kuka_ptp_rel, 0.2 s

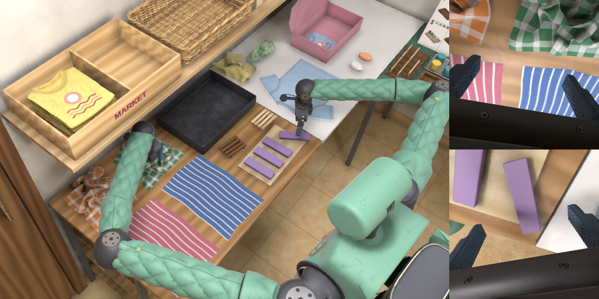R joints 82 83 -95 115 83 -78 -6, 614 -544 910, 0 0 -100, 63 -77 0, 110. L joints 87 27 -96 81 88 -82 54, 896 74 932, 0 0 -100, 0 -100 0, 110. Torso joints 696. Base. Camera -25 700 2474, 39 -46 -80, -73 -68 4

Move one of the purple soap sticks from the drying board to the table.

R: PTP_REL {A1 0.04, A2 -0.04, A3 0.06, A4 0.09, A5 0.03, A6 -0.10, A7 0.11}
